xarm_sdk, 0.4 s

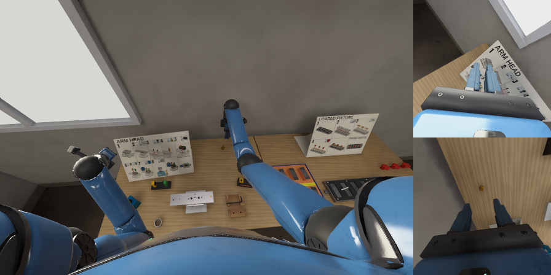R 653 -172 192, 0 0 -100, -100 7 0, 50. L 453 433 322, 61 36 -71, 68 -69 24, 15. Base. Camera 105 -5 888, 60 -4 -80, -7 -100 0
right.set_servo_cartesian([652.7, -171.9, 192.0, -180.0, -0.2, -93.9])
right.set_gripper_position(454)
left.set_servo_cartesian([452.6, 433.1, 321.9, 161.6, -41.7, 57.0])
left.set_gripper_position(140)
base.move(0.0, 0.0, 0.0)

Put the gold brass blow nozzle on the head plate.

right.set_servo_cartesian([652.0, -171.9, 160.1, -179.8, -0.2, -94.1])
left.set_servo_cartesian([451.9, 433.2, 289.7, 161.6, -41.7, 57.0])
base.move(0.2, 0.0, 0.0)
